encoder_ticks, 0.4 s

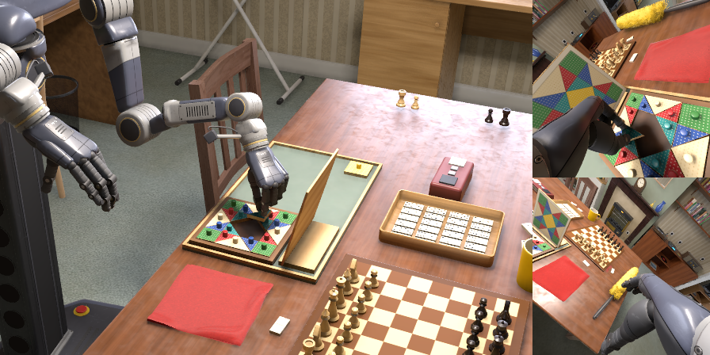R joints 96 67 -38 111 81 -108 -1, 324 -449 362, 0 0 -100, 100 0 0, 96, tips 15 -12 123, 21 106 124, 4 106 125, -13 107 122, -28 104 102. L joints -28 24 18 84 13 -76 -34, 518 21 72, 0 0 -100, -71 70 0, 1, tips 15 -34 125, 16 -57 127, 6 -45 65, -10 -42 58, -22 -41 53. Torso joints 585. Base. Camera 873 -1413 1024, -20 84 -51, 97 25 2
3145,2810,1611,3314,2968,824,2036,96,15,-12,123,21,106,124,4,106,125,-13,107,122,-28,104,102,1728,2318,2252,3008,2200,1181,1656,1,15,-34,125,16,-57,127,6,-45,65,-10,-42,58,-22,-41,53,585,0,0,2048

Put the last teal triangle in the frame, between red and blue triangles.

3145,2810,1611,3315,2968,824,2037,96,15,-12,123,21,106,124,4,106,125,-13,107,122,-28,104,102,1676,2326,2223,2971,2169,1235,1729,0,16,-43,123,17,-48,124,6,-45,65,-10,-42,58,-21,-41,53,585,0,0,2048
